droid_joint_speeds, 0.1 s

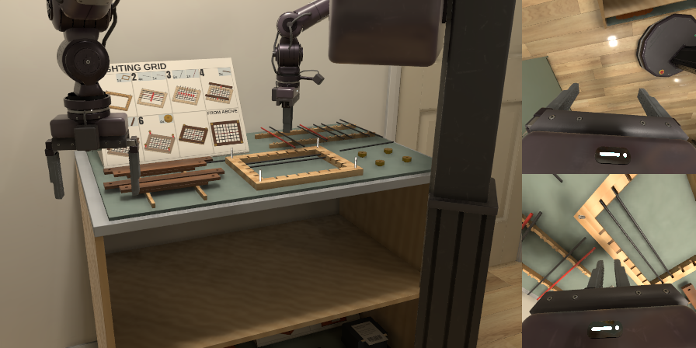R joints 75 82 -104 102 -62 -7 101, 370 -432 94, 0 1 -100, -12 99 1, 19. L joints 107 60 -128 103 -65 3 -111, 450 328 162, 0 0 -100, -88 -47 0, 110. Torso joints 830. Base. Camera -87 990 463, 34 -88 -32, -94 -35 0

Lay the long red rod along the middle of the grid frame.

[0.30, -0.26, -0.28, -0.89, 0.02, 0.37, 1.09, 0.83, -0.02, -0.01, -0.01, -0.01, 0.02, -0.01, 0.00, 0.00, 0.008, 0.000, 0.000, 0.00]
